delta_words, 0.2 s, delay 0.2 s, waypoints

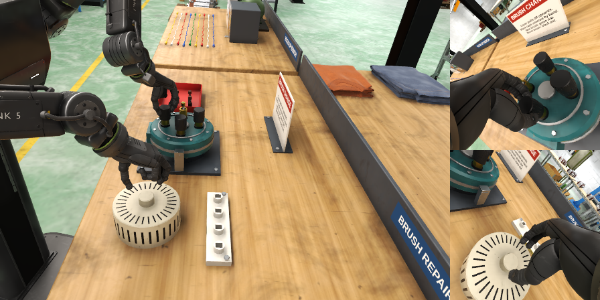R -132 436 514, 0 100 0, 91 0 41, 46, tips 12 10 104, 20 68 105, 6 69 105, -9 33 56, -18 32 50. L -132 421 796, 0 100 0, -68 0 -74, 23, tips 13 -21 104, 20 -56 104, 5 -56 104, -8 -34 53, -18 -33 48. Base. Camera 1435, 4 56 83, 100 -7 0

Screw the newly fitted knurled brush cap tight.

R right 1 away 1 tipaway 1t500500500i500500500m500500500r500500500l500500500 L cw 60 close 14t501475492i499509497m500509497r500500497l501500498 B500500500
